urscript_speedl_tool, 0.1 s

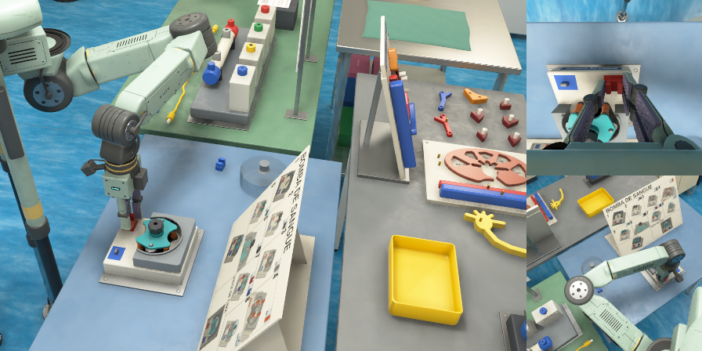R -243 909 886, 0 100 -1, 17 0 99, 27. Base. Camera 975, 4 66 75, 100 -6 0

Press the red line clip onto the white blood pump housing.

speedl(in_tool([0.000, 0.000, 0.000, 0.00, 0.00, 0.00]), a=5)
rq_move(180)
set_base([0.000, 0.000, 0.00])
